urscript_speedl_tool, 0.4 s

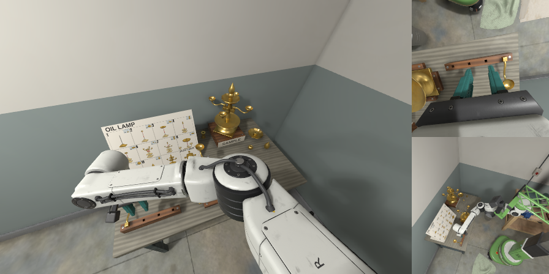R -243 546 148, 7 98 -19, -94 1 -33, 36. Base. Head 10 47. Camera 689, 0 73 68, 100 0 0

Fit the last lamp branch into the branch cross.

speedl(in_tool([-0.006, 0.158, 0.096, 0.01, 0.01, 0.00]), a=5)
rq_move(157)
set_base([0.000, 0.000, 0.000])
set_head([0.00, 0.00])
